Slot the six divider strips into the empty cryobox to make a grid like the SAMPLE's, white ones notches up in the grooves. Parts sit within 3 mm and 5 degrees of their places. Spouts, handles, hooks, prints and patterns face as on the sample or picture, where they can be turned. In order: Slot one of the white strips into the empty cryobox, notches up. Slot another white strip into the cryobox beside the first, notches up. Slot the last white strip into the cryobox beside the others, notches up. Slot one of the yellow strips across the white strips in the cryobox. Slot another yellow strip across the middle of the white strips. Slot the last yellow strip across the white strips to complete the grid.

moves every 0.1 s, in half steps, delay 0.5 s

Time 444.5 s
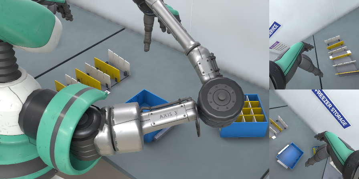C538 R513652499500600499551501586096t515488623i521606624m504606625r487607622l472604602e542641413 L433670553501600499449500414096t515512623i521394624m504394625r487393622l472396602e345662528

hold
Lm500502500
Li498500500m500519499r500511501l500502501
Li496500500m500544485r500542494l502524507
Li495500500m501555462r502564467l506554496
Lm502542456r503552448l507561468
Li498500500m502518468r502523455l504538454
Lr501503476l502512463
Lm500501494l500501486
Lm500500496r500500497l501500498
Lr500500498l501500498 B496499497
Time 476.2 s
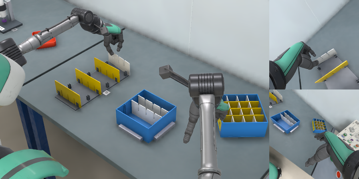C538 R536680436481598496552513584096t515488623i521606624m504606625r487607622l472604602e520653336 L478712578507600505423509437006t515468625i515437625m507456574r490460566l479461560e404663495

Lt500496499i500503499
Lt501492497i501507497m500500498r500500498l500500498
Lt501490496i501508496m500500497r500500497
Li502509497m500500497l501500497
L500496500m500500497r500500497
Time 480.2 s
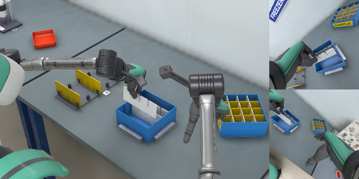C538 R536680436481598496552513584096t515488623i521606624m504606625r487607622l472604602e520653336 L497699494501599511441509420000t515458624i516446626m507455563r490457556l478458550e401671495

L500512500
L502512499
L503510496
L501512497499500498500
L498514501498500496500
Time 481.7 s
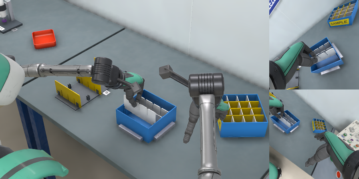C538 R536680436481598496552513584096t515488623i521606624m504606625r487607622l472604602e520653336 L497708494507600505438508422000t515458624i516446626m507455563r490457556l478458550e396676495

L500510500498500501500
L500524500
L500536500
L500542500
L500536500e496510500
L499528498e496504500
L498516501
L500508500
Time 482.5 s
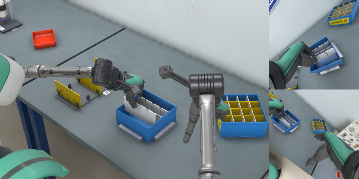C538 R536680436481598496552513584096t515488623i521606624m504606625r487607622l472604602e520653336 L497710494506600505438507422000t515458624i516446626m507455563r490457556l478458550e396677495

hold
L499502498
hold
hold
L500500500t501496499i501505499
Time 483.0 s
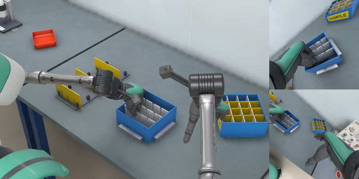C538 R536680436481598496552513584096t515488623i521606624m504606625r487607622l472604602e520653336 L497718494506600505438507422000t515458624i516446626m507455563r490457556l478458550e395680495

Lt500501500i500501500
L500498500i500499500
Lt500502500i500498500
L500496500t500502500
L500494500t500503500i499497500
L500484500t500508500i499493499m500501504r500502504l500501503
L498472501
L496450502m500501508r500502507l501502506
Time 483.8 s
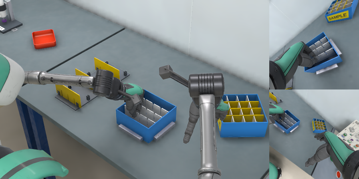C538 R536680436481598496552513584096t515488623i521606624m504606625r487607622l472604602e520653336 L497718494506600504438507422000t515460624i516445626m507455563r490457556l478458550e395680494

L490436510m499500505l500501503
L472444529m499499504
L453466551500502500500m500500502r500500502l500500502
L439486568m500500502r500500502e430488527
L432496576500504500500m500500502r500500502
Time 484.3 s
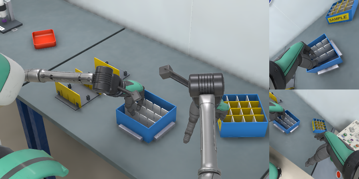C538 R536680436481598496552513584096t515488623i521606624m504606625r487607622l472604602e520653336 L496714494506600505438507422005t515467624i516438625m507456566r490459559l478459553e395679495

L429500578501504502500m500500502r500500502l501500502
L429498578
L428500576501502502500
L428498576500504500500m500500501l500501501e424484503
L429500578e428482501
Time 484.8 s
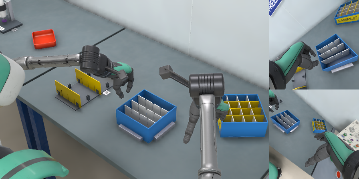C538 R536680436481598496552513584096t515488623i521606624m504606625r487607622l472604602e520653336 L486705505507600505437508423007t515469624i515437625m506456572r490459564l478460558e386675499

L429498580502502499500
L429502578503502501500
L431500574501504502500
L442512561
L459524545
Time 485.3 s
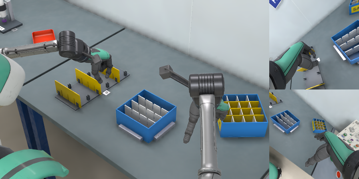C538 R536680436481598496552513584096t515488623i521606624m504606625r487607622l472604602e520653336 L468704526506600505434508425007t515469624i515437625m506456574r490459566l479461560e366672502

L478528526502500499500
L491524509
L498518501
L499510498
hold
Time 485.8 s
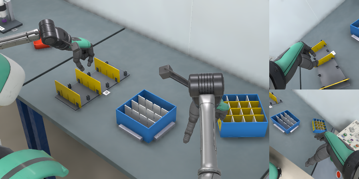C538 R536680436481598496552513584096t515488623i521606624m504606625r487607622l472604602e520653336 L452706544506600505433508426007t515469624i515437625m506456574r490459566l479461560e351669501

hold
L500500500
hold
L500502500t500497500i500502500
L500512500t500495500i500504500
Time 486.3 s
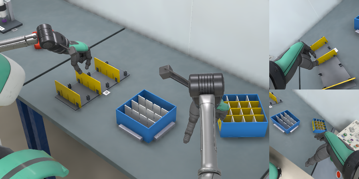C538 R536680436481598496552513584096t515488623i521606624m504606625r487607622l472604602e520653336 L450711547506600506433509427007t515469624i515437625m506456574r490459566l479461560e349671500

L501522502t500495500
L501528502t500495500i500504500
L500528500t500495500i500504500
L499518498t500496500i500504500
Lt500495500i500504500
L500498500i500504500
Li501505500
Lt501496498i501504498l500500499
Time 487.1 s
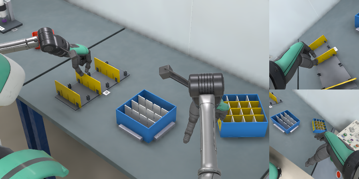C538 R536680436481598496552513584096t515488623i521606624m504606625r487607622l472604602e520653336 L450715547506600506433509426000t515463624i516441625m506456574r490459566l479461560e349672500

Lt501491497i501508497m500500497r500500497l501499498
Lt501490496i501507496l501500497
Li501508497m500500497r500500497l501499497
Lm500500497r500500497
L500496500m500500497r500500497l501500498
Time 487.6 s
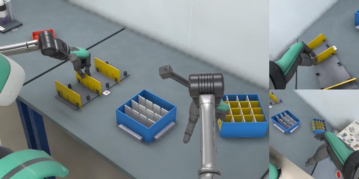C538 R536680436481598496552513584096t515488623i521606624m504606625r487607622l472604602e520653336 L450717547506600506433509426000t515459625i516445626m506456574r490459566l479461560e349673500

L500486500t501492498m500500497r500500497l500500498
L500470500
L500444500m500500497r500500497l500500498e500478504
L499424498e501474506
L503414496500502500500m500500497r500499497l500499498e507472508
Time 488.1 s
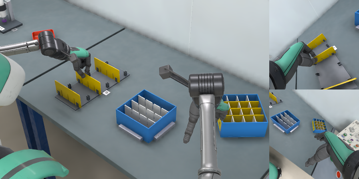C538 R536680436481598496552513584096t515488623i521606624m504606625r487607622l472604602e520653336 L450718547506600506433509426000t515457624i516445625m506456571r490460563l479460556e349673500

L509420491498506501500
L526440481500516500500m500500497l500499499
L540470469501526502500
L551490461501534502500i502509497m500499498r499499499l500499499
L556496456501536502500
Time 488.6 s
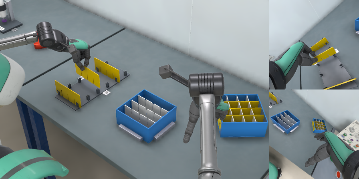C538 R536680436481598496552513584096t515488623i521606624m504606625r487607622l472604602e520653336 L450707547507600506433509426000t515458625i516445625m507456566r490460559l479460553e349669501

L558500452500538500500
L558500452500538500500
L557500455502538499500
L557498455502538499500
L557498455502538499500e547500502
